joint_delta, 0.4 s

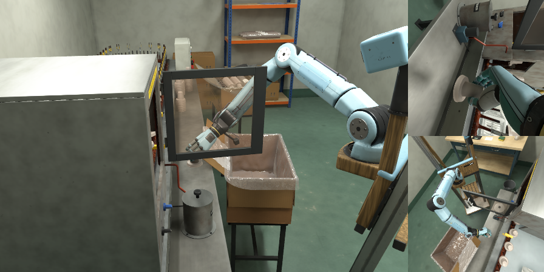R joints 23 65 28 90 -120 -37 -16, 895 58 877, 65 31 -69, -43 90 1, 24, tips 15 26 124, 21 67 126, 4 62 125, -12 60 122, -27 61 109. Torso joints 704. Camera -39 1036 1574, 61 -68 -41, -75 -66 -2

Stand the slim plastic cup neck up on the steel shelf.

R499587499455503516445485t502512497i500490497m500498499r500500500l500500500
